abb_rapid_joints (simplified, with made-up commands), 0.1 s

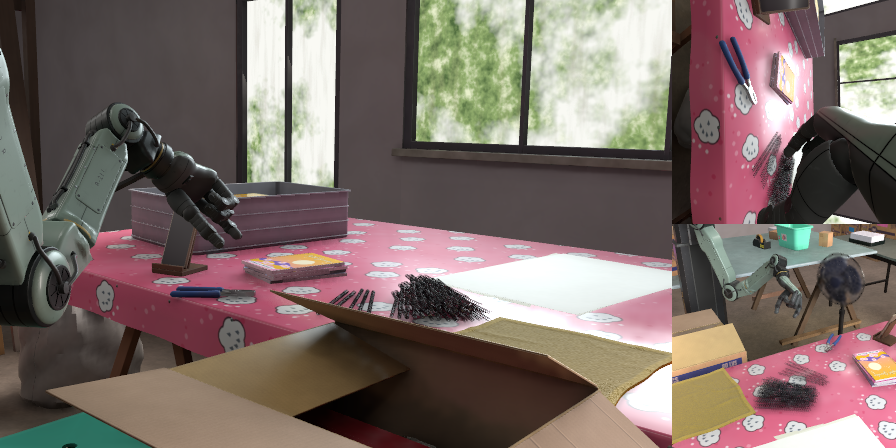R joints -34 17 113 -35 -87 -25, 624 195 162, 36 -58 -73, 85 53 -1, 51, tips 20 8 149, 20 104 150, 8 52 90, -13 48 80. Torso joints 574. Camera -198 -806 363, 74 66 -14, 67 -74 2
MoveAbsJ [-34.4,17.5,113.0,-34.7,-86.9,-25.0], v10, fine, tool0;
g_MoveTo 50.8;
Set_thumb [19.9,8.2,148.9];
Set_index [19.8,103.9,150.1];
Set_middle [8.0,52.4,89.5];
Set_ring [-13.2,48.3,79.9];
Set_torso [573.5];

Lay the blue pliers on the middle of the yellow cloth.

MoveAbsJ [-38.5,19.5,104.5,-38.6,-78.6,-24.8], v400, fine, tool0;
g_MoveTo 51.4;
Set_thumb [19.8,7.6,148.8];
Set_index [19.9,104.5,150.0];
Set_middle [8.0,52.4,89.7];
Set_ring [-13.2,47.7,79.9];
